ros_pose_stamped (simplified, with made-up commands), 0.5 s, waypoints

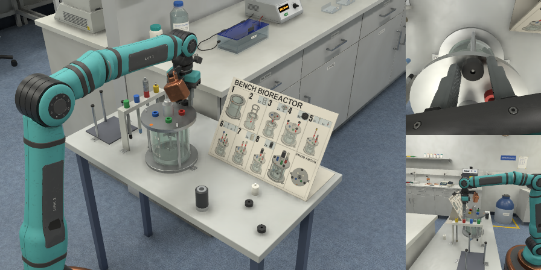R 691 252 202, 0 0 -100, 58 -81 0, 35. Camera -20 -1125 1072, 41 73 -55, 86 -51 -3
pose: {position: {x: 0.6914, y: 0.2523, z: 0.2016}, orientation: {x: -0.952, y: -0.307, z: 0.001, w: 0.002}}
gripper: {position: 0.0355}

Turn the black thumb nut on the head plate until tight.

pose: {position: {x: 0.6913, y: 0.2524, z: 0.2018}, orientation: {x: -0.717, y: -0.697, z: -0.002, w: 0.002}}
